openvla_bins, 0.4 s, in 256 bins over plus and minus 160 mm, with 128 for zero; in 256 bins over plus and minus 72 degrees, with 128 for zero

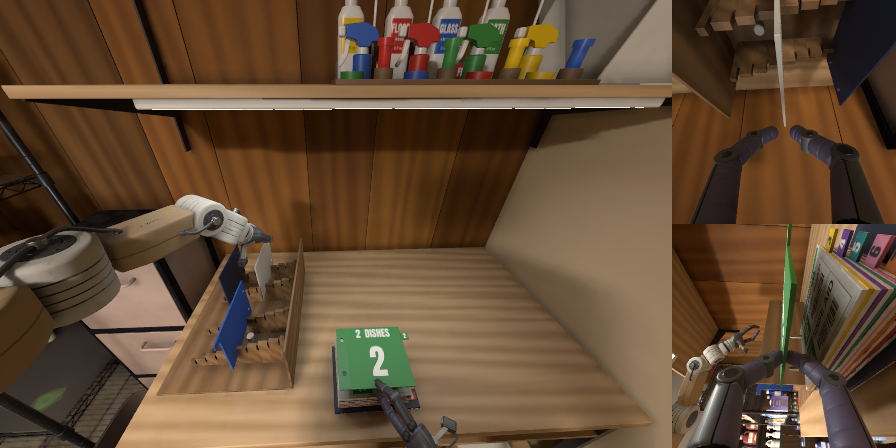R 99 369 507, -52 -46 72, 0 84 54, 0, tips 0 -7 145, 0 7 146. L -251 54 734, -3 21 98, -100 1 -3, 13, tips 0 15 145, 0 -14 146. Base. Head -2 32. Camera 1503, 0 -85 -53

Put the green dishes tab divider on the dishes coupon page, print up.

125 133 131 115 131 125 1 128 128 128 128 128 128 127 145 137 128 128 128 24 128 128 128 128 128 128 128 128 128 128 128
